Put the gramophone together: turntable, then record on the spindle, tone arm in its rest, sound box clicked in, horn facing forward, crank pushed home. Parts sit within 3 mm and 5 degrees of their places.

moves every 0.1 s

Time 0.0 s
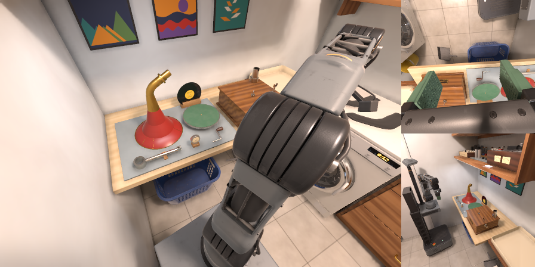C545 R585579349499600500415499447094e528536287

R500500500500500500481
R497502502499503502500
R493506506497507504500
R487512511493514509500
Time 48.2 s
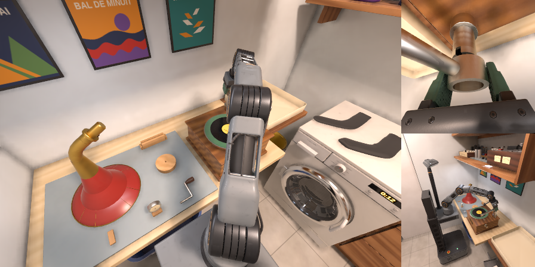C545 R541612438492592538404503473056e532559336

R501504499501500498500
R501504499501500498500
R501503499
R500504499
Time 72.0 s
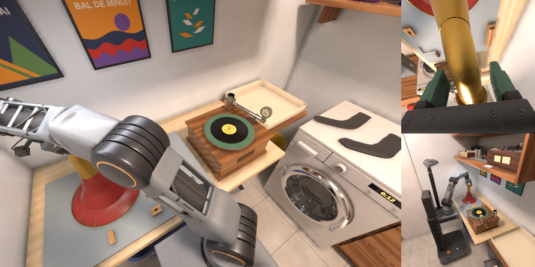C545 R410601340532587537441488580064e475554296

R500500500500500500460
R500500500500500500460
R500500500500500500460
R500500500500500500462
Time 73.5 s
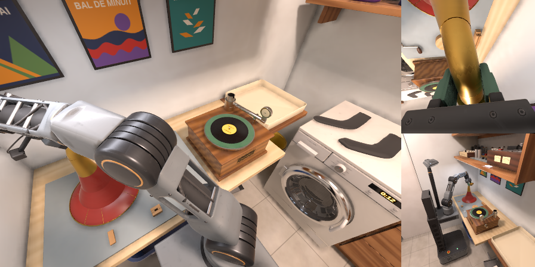C545 R408597343519587545419488558038e479550294

R492498504500475500500
R492498504500475500500
R491498503500475500500
R491498501500475500500
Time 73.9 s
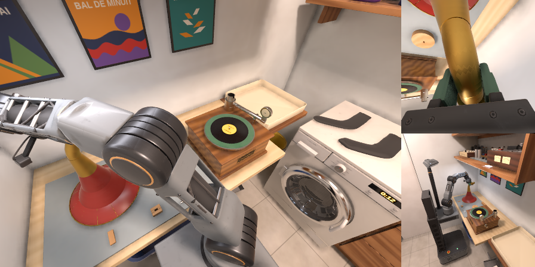C545 R404597344501587549404488524038e484547293

R491498501500475500500
R491499500500475501500
R492498499500475501500
R492498498500476500500
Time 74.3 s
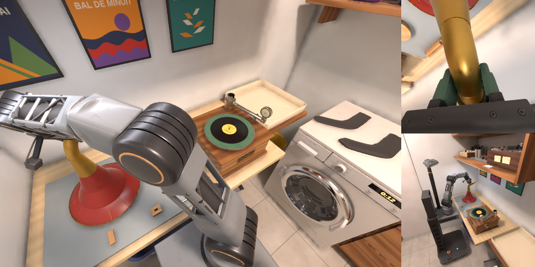C545 R400597344483587546402487487038e488545293

R492498498500476499500
R491500497500475500500
R492500496500475500500
R494500495500478500500
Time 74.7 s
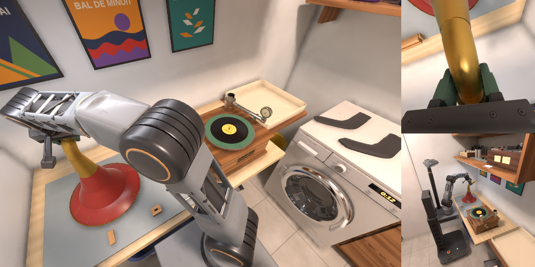C545 R397598343470587538411488457038e490544293

R495499496500481500500
R496500497500486500500
R497500498500490500500
hold
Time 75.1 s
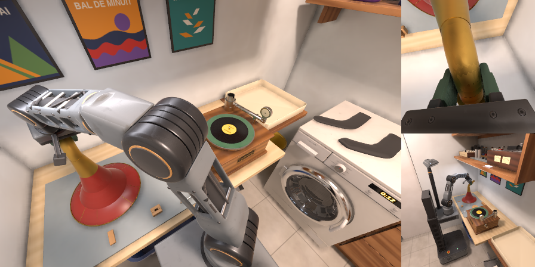C545 R394598342461587529425488435038e491543294

hold
hold
R501499499
R501501499499500499500
R501503499
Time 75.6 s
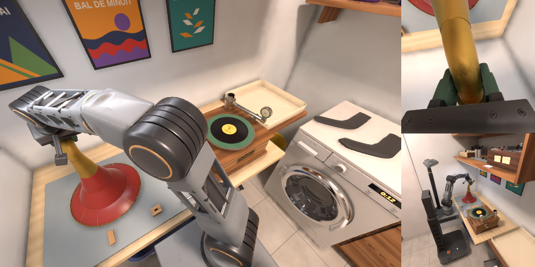C545 R394598342461588528426488434038e491543294

R501504500
R501504500
R502504499
R501503499
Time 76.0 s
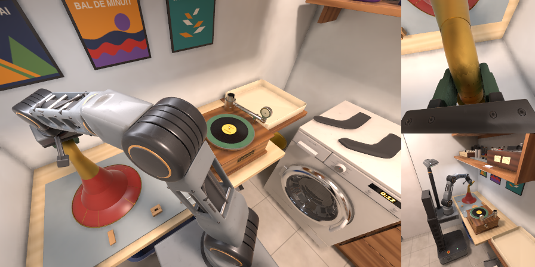C545 R394600342461588528426488434038e491544294

hold
hold
R501501500500500500529
hold
hold
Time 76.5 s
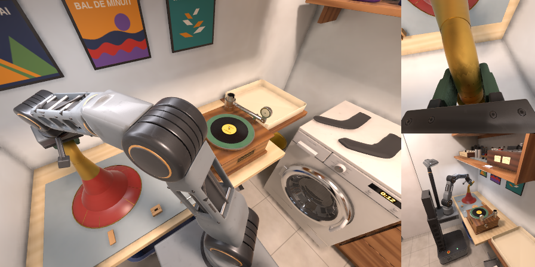C545 R395601342461588528426488434038e491544294

hold
R500500500
hold
hold
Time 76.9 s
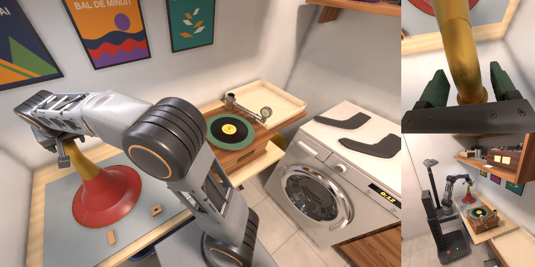C545 R395601341461588528426488434067e491544294

hold
R502496499
R505489497
R508482493502500497500
R510477488508501492500
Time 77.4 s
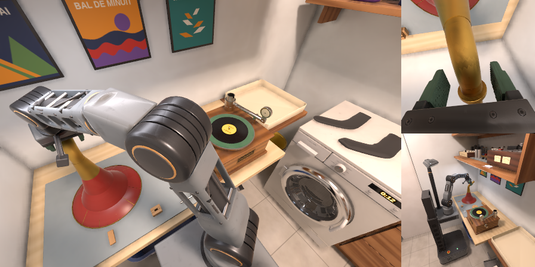C545 R396598341461588528426488434067e493542293

R507480487516503486500
R502487488523505483500
R496496490528507483500
R493500491531508485500
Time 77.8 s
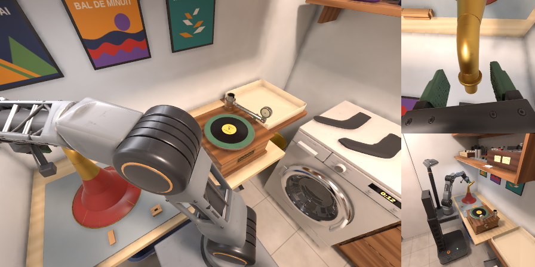C545 R398591335484581556423526441067e488544288

R492503493533508487500
R492506497535507489500
R493508500534506491500
R495509501532505493500
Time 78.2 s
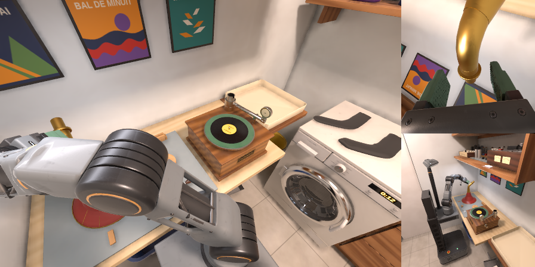C545 R395593334502546589426560471067e476551284

R498508502526503495500
R499507502519502496500
R500504502511501497500
hold
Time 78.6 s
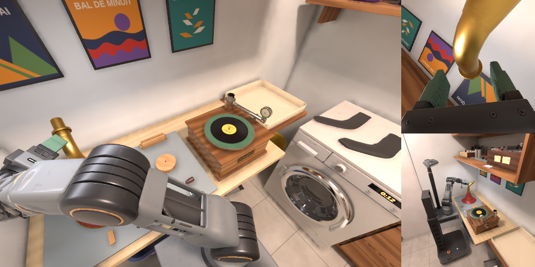C545 R394596334507518598429570492067e470556282

R501500501501500500500
hold
hold
R500501502501501498500
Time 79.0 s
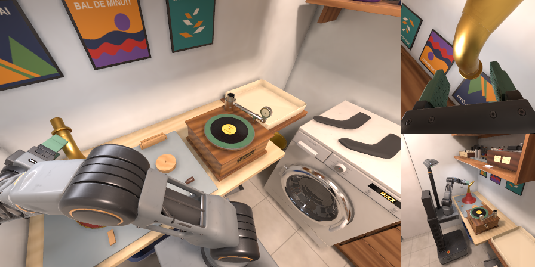C545 R394596334507517598429571493067e469556282

R500501504502503496500
R501502506504504494500
R501503507506505492500
R502503507506506492500
